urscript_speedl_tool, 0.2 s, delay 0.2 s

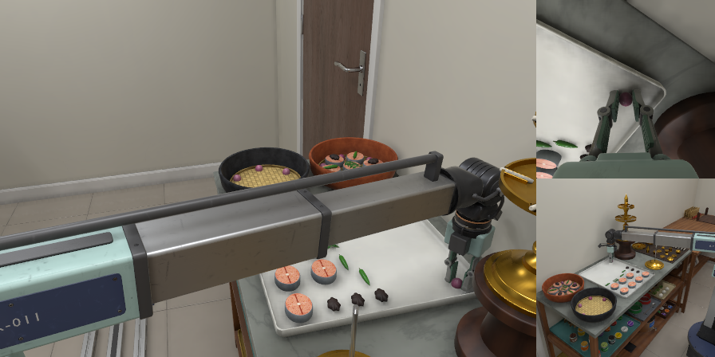R 371 627 690, 0 100 0, 67 0 -75, 22. Base. Camera 647, -2 48 88, 100 3 0

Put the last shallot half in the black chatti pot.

speedl(in_tool([-0.005, -0.045, -0.108, 0.00, 0.00, 0.00]), a=5)
rq_move(203)
set_base([0.000, 0.000, 0.00])
